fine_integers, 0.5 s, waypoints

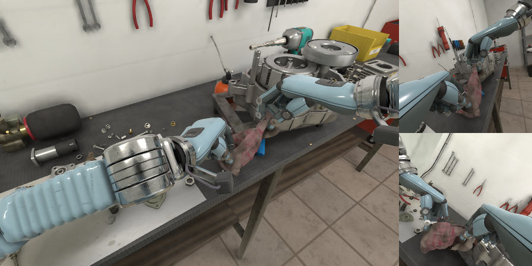R 406 -280 1084, 15 18 -97, 90 39 21, 0, tips 17 83 125, 18 94 128, 7 70 80, -10 65 58, -22 62 51. L 391 -185 1025, -12 -39 -91, -81 57 -14, 0, tips 17 -82 125, 17 -97 128, 5 -58 81, -9 -58 63, -21 -61 52. Head -19 41. Camera 126 -27 1357, 71 -24 -66, -32 -95 0
40574,-27980,108434,16848,25952,3611,0,1738,8331,12504,1805,9428,12792,654,6983,7957,-998,6502,5765,-2179,6220,5124,39132,-18466,102545,12546,-25222,4380,0,1717,-8194,12548,1747,-9658,12791,538,-5811,8097,-948,-5756,6328,-2109,-6123,5236,-3248,7211

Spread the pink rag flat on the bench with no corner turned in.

43238,-27727,110198,17264,25102,3682,0,1799,10158,11659,2273,7038,11772,735,6922,7562,-1032,6534,5752,-2112,6218,5103,41797,-17818,105055,12350,-25421,5050,0,1936,-10230,11638,2236,-7304,11850,652,-5689,7603,-985,-5760,6277,-2074,-6091,5265,-3248,7211
